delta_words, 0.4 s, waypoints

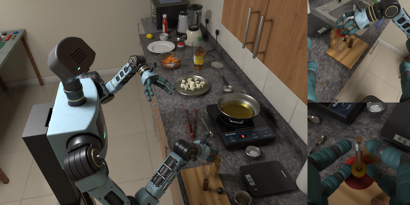R 209 877 732, 60 63 49, 63 -1 -77, 16, tips 19 -16 131, 19 16 131, -19 16 131, -19 -16 131. L -5 686 930, 52 37 -77, -76 -22 -62, 112, tips 19 66 131, 19 -66 131, -19 -66 131, -19 66 131. Base. Camera 1082, -4 62 78, 100 6 0

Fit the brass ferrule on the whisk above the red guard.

R down 1 near 1 open 4t500496500i500504500m500497498r500502499 L right 0 tipaway 0 B500500500
